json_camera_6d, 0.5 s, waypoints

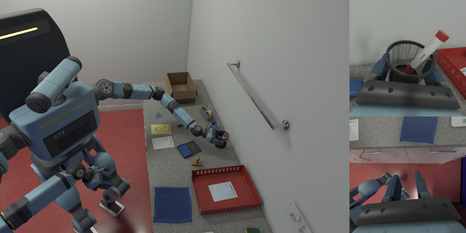R -325 317 1040, 55 48 69, 32 63 -70, 34. L 319 150 1475, 96 29 0, -19 64 -74, 78. Camera 1179, 4 -75 -66
{"right": {"position": [-0.325, 0.317, 1.040], "rotation": [0.771, -0.607, -0.192, 0.324, 0.634, -0.702], "gripper": 0.034}, "left": {"position": [0.319, 0.150, 1.475], "rotation": [0.212, -0.712, -0.669, -0.194, 0.640, -0.743], "gripper": 0.078}}

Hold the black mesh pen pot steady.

{"right": {"position": [-0.326, 0.317, 1.040], "rotation": [0.772, -0.606, -0.191, 0.325, 0.634, -0.702], "gripper": 0.034}, "left": {"position": [0.334, 0.180, 1.514], "rotation": [0.214, -0.718, -0.663, -0.143, 0.648, -0.748], "gripper": 0.075}}
